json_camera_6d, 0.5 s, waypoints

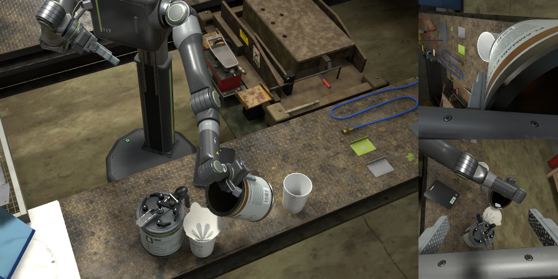R -300 -251 1583, 73 50 48, 35 33 -88, 110. L 146 141 1822, 67 18 71, -60 70 39, 6. Camera 1820, 2 -65 -76
{"right": {"position": [-0.300, -0.251, 1.583], "rotation": [0.592, -0.803, -0.065, 0.351, 0.330, -0.876], "gripper": 0.110}, "left": {"position": [0.146, 0.141, 1.822], "rotation": [0.425, 0.695, -0.580, -0.603, 0.696, 0.391], "gripper": 0.006}}

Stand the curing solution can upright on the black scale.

{"right": {"position": [-0.300, -0.253, 1.583], "rotation": [0.592, -0.804, -0.065, 0.350, 0.328, -0.877], "gripper": 0.110}, "left": {"position": [0.151, 0.135, 1.820], "rotation": [0.423, 0.696, -0.580, -0.678, 0.668, 0.307], "gripper": 0.001}}
